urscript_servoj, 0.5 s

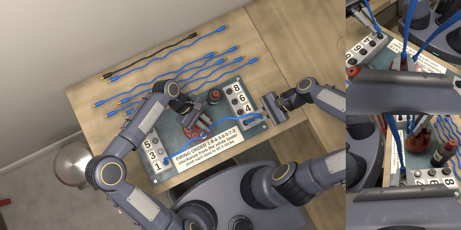R joints 66 16 39 124 22 61 -131, 305 -203 91, 0 80 -61, 100 0 0, 14. L joints 7 60 47 86 -8 81 -104, 352 -52 109, -69 -40 -60, -50 87 0, 14. Torso joints 513. Base. Camera 296 116 1138, 14 -7 -99, -44 -90 0
servoj([1.1545, 0.2742, 0.6727, 2.1686, 0.3789, 1.0648, -2.2826]) # right
rq_move(224) # right
servoj([0.1267, 1.0428, 0.8280, 1.4937, -0.1344, 1.4130, -1.8108]) # left
rq_move(224) # left
set_torso([0.513])
set_base([0.000, 0.000, 0.0000])

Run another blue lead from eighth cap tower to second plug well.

servoj([1.1437, 0.3185, 0.6594, 2.1750, 0.3564, 1.0164, -2.2859]) # right
rq_move(255) # right
servoj([0.1288, 1.0644, 0.8139, 1.4987, -0.1521, 1.3925, -1.8236]) # left
rq_move(255) # left
